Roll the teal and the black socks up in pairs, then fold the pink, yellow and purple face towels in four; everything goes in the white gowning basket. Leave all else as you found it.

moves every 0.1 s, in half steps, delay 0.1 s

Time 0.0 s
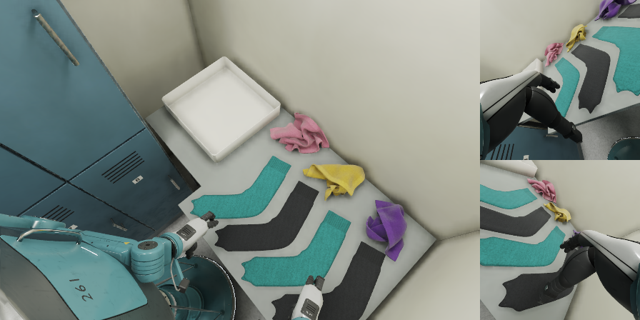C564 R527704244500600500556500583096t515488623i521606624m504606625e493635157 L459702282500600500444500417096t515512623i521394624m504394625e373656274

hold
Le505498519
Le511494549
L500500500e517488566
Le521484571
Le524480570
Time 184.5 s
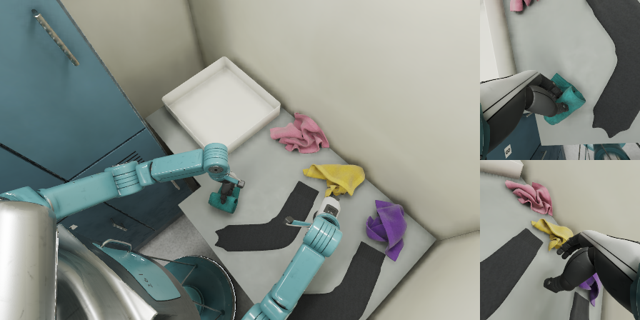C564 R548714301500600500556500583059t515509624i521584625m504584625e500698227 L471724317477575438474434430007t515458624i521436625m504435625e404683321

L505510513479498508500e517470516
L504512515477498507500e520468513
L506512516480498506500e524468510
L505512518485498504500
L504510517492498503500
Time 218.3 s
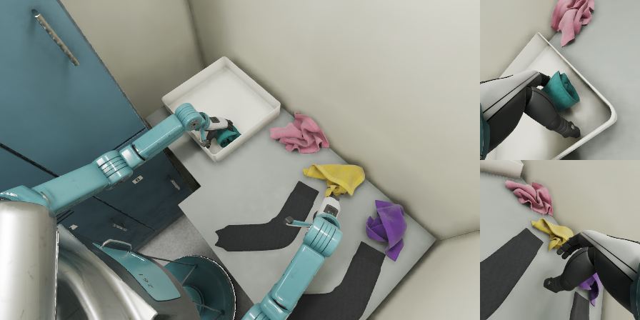C564 R548714301500600500556500583059t515509624i521584625m504584625e500698227 L462733382489599491425486435096t515505624i521393623m504393624e392683328

L503500503502500495500m500502501
L505498504504500495500i500504501m500503501
L505498504504500495500m500505501
L504498502503500497500m500506501
L503500503503500497500m500505501
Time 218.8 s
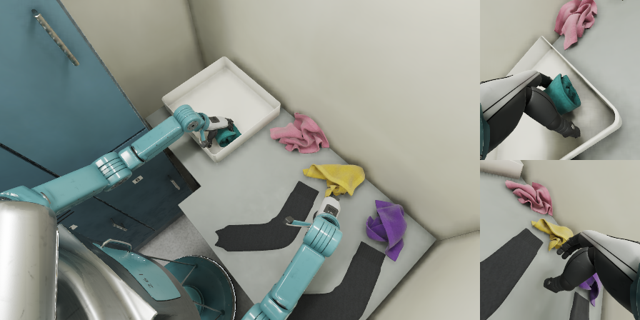C564 R548714301500600500556500583059t515509624i521584625m504584625e500698227 L464733383494600494425491435090t515505624i521401625m504397625e390684327

L505500504
L505500504m500502500
L507498505
L505500504
L505500504
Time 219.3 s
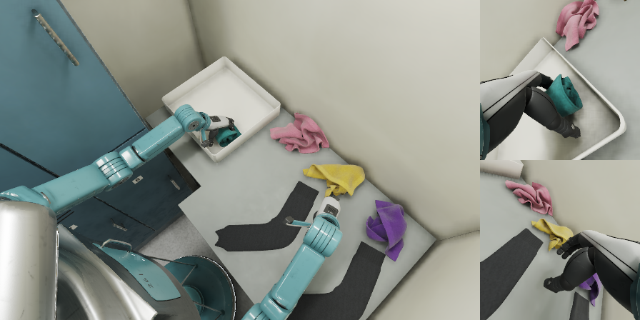C564 R548714301500600500556500583059t515509624i521584625m504584625e500698227 L465733384495600495425493435088t515505624i521402625m504401625e391684327

L505500504
L507498505
L505498504
L504500502
hold
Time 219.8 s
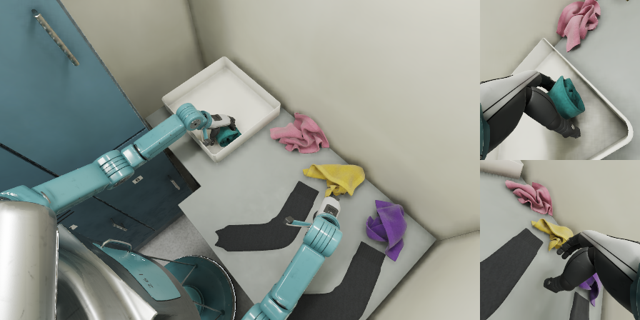C564 R548714301500600500556500583059t515509624i521584625m504584625e500698227 L466733385494600496425493435088t515505624i521402625m504402625e393682328

L500500500
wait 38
L502494501t500503500i500497500m500497500
L503486503t500504499m500495500
L505474504i500497500
L505466504t500502500i500498500
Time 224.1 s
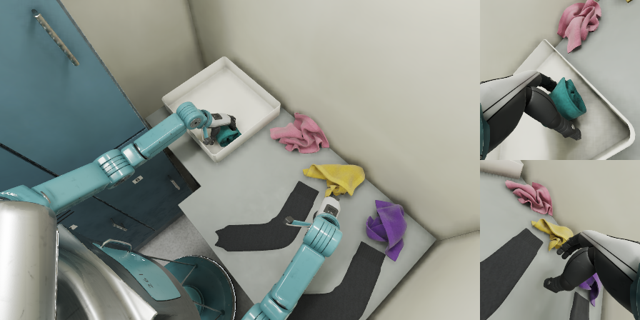C564 R548714301500600500556500583059t515509624i521584625m504584625e500698227 L467731385494600495425493435095t515508624i521398625m504398625e393682328

L503460503
L504456502
L504454495501500498500
L506456492
L506458485501500498500
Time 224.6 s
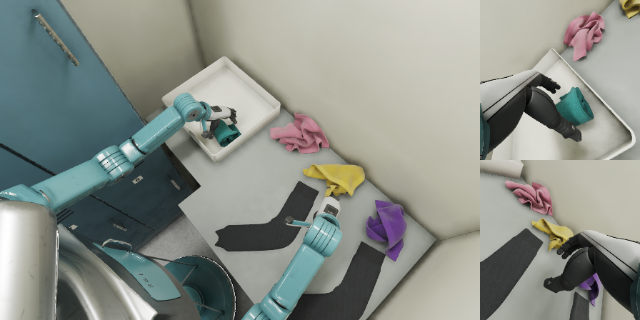C564 R548714301500600500556500583059t515509624i521584625m504584625e500698227 L468719385495600496424494435096t515510624i521397625m504397625e394680330

L510458482e492492509
L510462478503500499500e485492513
L510466478e490494509
L506478481501500498500
L505484489
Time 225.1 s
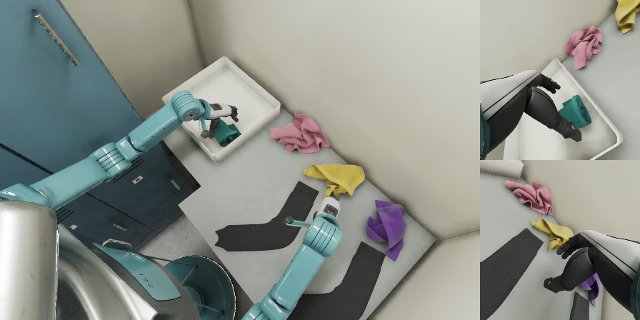C564 R548714301500600500556500583059t515509624i521584625m504584625e500698227 L470709380497600498424496435096t515510624i521397625m504397625e392678332

L501494494
L501498498
hold
hold
B500500499
B500500489
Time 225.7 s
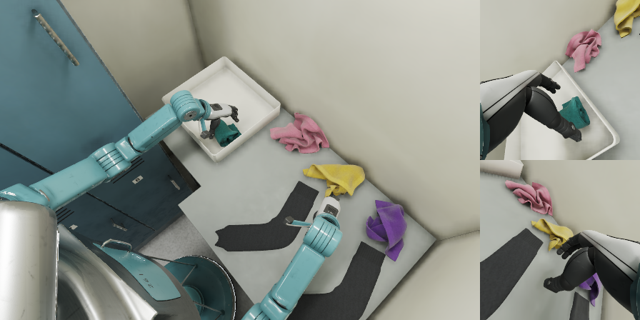C564 R548714301500600500556500583059t515509624i521584625m504584625e500698227 L470708379497600498424496435096t515510624i521397625m504397625e392678332

B500500473
B500500456
B500500444
B500500440
B500500445
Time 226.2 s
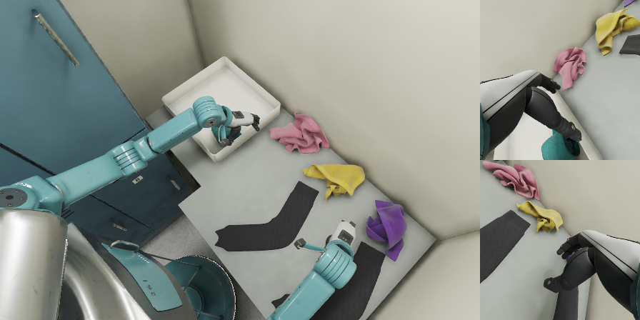C564 R557714280500600500568500574059t515509624i521584625m504584625e499698216 L491708369497600498416496446096t515510624i521397625m504397625e404678333

B500500456
B500500473
hold
hold
hold
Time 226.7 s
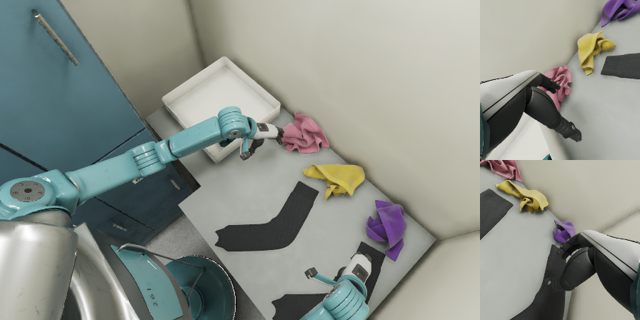C564 R561714263500600500576500566059t515509624i521584625m504584625e496698204 L506708359497600499410496456096t515510624i521397625m504397625e418678333

hold
hold
R502500501t500505500i500496500m500496500 L500502489t500494500i500503500m500505500
R504502502t500510500i500490500m500490500 L502504477500502500500t500488500i500509500m500511500
R507504503t500512500i500488500m500488500 L503506458501506498500t500487500i500512500m500512500
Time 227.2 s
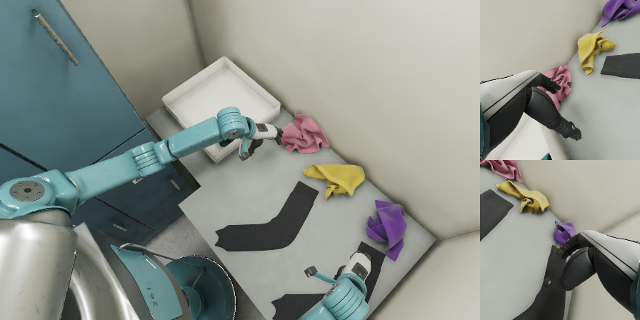C564 R561714264500600500575500566055t515512624i521582625m504582625e496698204 L506708357497600499410496456091t515506624i521400626m504400625e418679333

R512506503t500507500i500493500m500493500 L503508443501506498500t500487500i500511500m500512500e487510499
R514506504t500506499i500496499m500499499 L505508428501508498500t500487500i500512500m500512500e488512497
R515506506500502500500t500499500i500498500m500498500 L505510424500508496500t500487500i500512500m500512500e493518486
R515506506t500502500i500497500m500497500 L506512417500510496500t500488500i500511500m500512500e495520481
R515506506t500504500i500497500m500499500 L506510417499510497500t500490500i500512500m500512500e496510489
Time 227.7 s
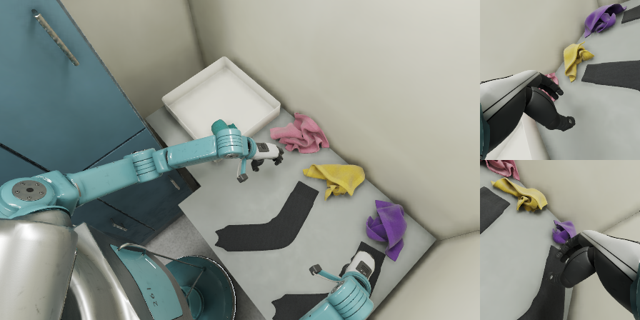C564 R565716265500600500576500565035t515521624i521571625m504572625e498697205 L507711340500600500407499462050t515485624i521419625m504420625e415683331

R515508505t501516497i500490498m500496499 L506512417501510498500t500491500i500512500m500511500e500510489
R517508505t500499500i501500500m500501500 L507510420502508496500t500499500i500503500m500501500
R516506507t500506499i500495499m500496500 L506510417500508496500t501489498i500507498m500504499
R515506506t499494502i500505501m500500501 L506510417499510497500t500498500i500502500m500503500
R515508506500502500500 L505512419499510497500t500496499i500505499m500502499
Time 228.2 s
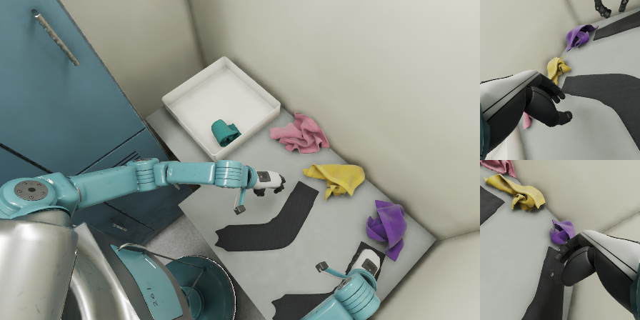C564 R569718266500600500576500565023t516529623i521565624m504569625e500696207 L509713318503600500405503470026t515473624i521432625m504431625e416687326

R515506505i500504501 L505512419499510497500t501488497i500510498m500505499
R515506506t500498500 L507510420502510496500t500499500i500501500m500501500
R515506505 L506510417502508496500t500494499i500503500m500503500
R515508505 L506510417500508496500t499508502i500494502m500498501
R515508506 L506512417499510497500
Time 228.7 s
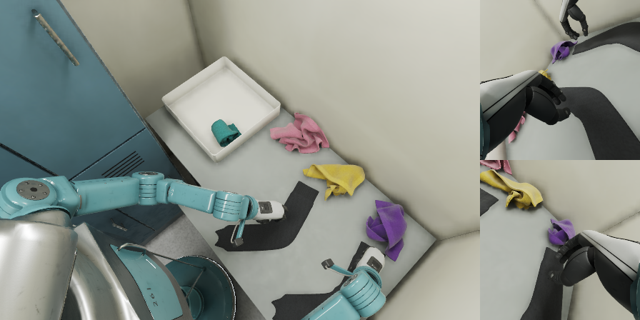C564 R573720268500600500576501564030t515524624i521569625m504569625e502694209 L510716297505600501403505478015t516467623i521438624m504435624e418691316

R516506507501502498500 L506512417501510498500
R516506507 L506510417502510496500e517498477
R515508506 L505510419500508496500e522486494
R515506506 L506510422499508497500e529480499
R515508505 L507510420499510497500e535478496
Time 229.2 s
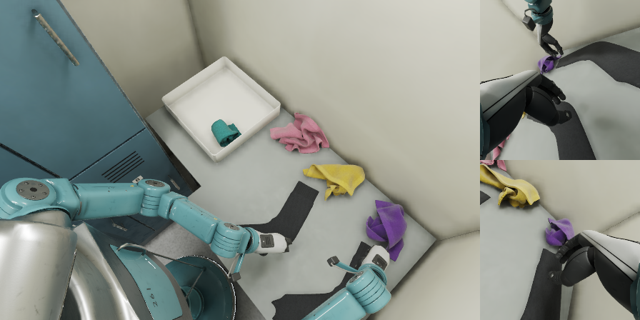C564 R577722269500600500577500564030t515524624i521569625m504569625e504692211 L512719275509600501401509486026t515474624i521433626m504433625e422691309

R515506505 L506512417502510496500e536476492
R515506505500502500500 L506512417502510496500e539474486
R515506506 L505510419499510497500e541472481
R515508506 L505510419499508497500e536474472
R515508506 L507510420500508496500e527486459
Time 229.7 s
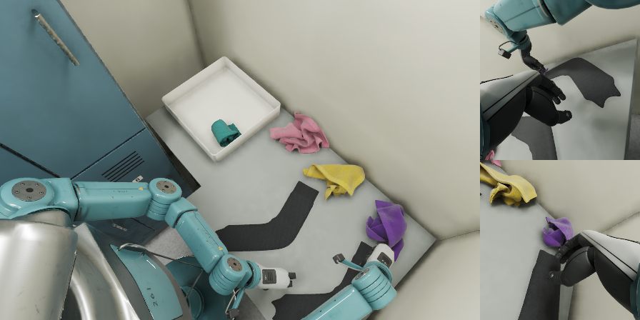C564 R581723271500600500578500563030t515524624i521569625m504569625e506690213 L513722253511599500401511495026t515474624i521433626m504433625e432685306

R515506505 L506510426500508496500
R513504506 L502508435499508497500
R509502504 L503504453500506500500
R505504502 L503504469500504500500
L501502483
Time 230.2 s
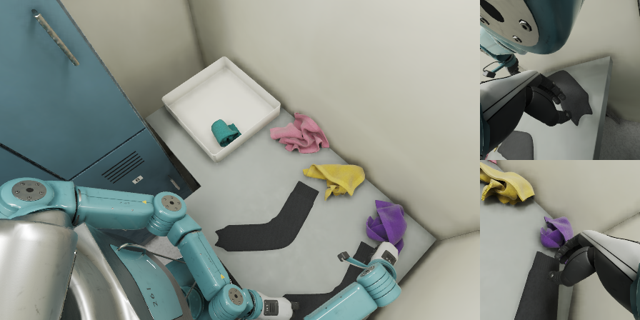C564 R584725272500600500578500563030t515524624i521569625m504569625e509687215 L514724236513599500401513501026t515474624i521433626m504433625e437683295

hold
hold
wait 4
R501500498
hold
hold
